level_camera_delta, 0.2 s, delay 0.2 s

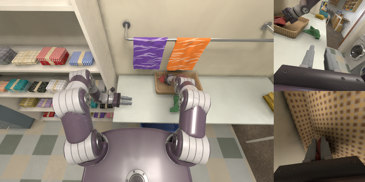R 288 830 669, 1 72 70, -1 70 -72, 13. L -49 716 368, 98 21 -1, 3 -17 -99, 30. Base. Head 0 57. Camera 875, 0 84 54, 100 0 0

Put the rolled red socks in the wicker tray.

R500502500500500500494 L500500500500500500500 B500500500
